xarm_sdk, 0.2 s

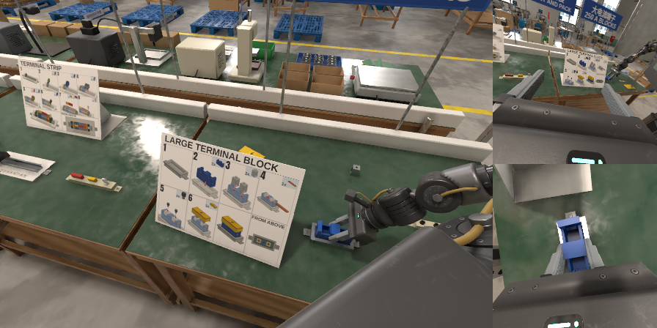R 295 -433 863, 36 38 -85, 73 -68 0, 36. L 408 408 1172, 43 -90 -10, -90 -44 4, 110. Head -29 46. Camera 121 -39 1506, 61 -33 -72, -48 -88 0
right.set_servo_cartesian([295.2, -432.9, 862.9, 179.8, -31.7, 47.1])
right.set_gripper_position(276)
left.set_servo_cartesian([407.6, 408.4, 1172.0, 156.6, -83.9, -40.8])
left.set_gripper_position(850)
head.move(-28.6, 45.8)

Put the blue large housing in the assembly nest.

right.set_servo_cartesian([294.4, -432.4, 862.8, 179.8, -31.8, 47.1])
right.set_gripper_position(415)
left.set_servo_cartesian([407.6, 408.4, 1172.1, 156.6, -83.9, -40.8])
head.move(-28.5, 45.7)
